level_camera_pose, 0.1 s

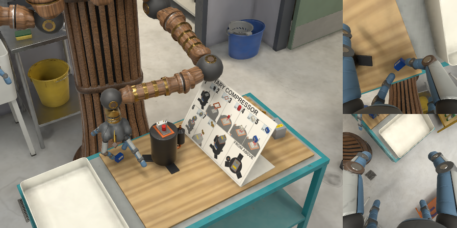R -682 916 1191, 19 96 -21, -80 3 -60, 195, tips 0 -110 179, 109 0 179, 0 109 179, -109 0 179. L -232 1296 1274, 0 100 1, -63 1 -78, 48, tips 0 34 179, 146 0 157, 0 -34 179, -145 0 158. Base. Camera 1359, 0 65 76, 100 1 0
R329729548519596479420503440195t500500500i500500500m500500500r500500500 L442824568500600501437501422048t500500500i500500500m500500500r500500500 B500500500

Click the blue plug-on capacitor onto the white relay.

L442829568501600500438500422048m500501500
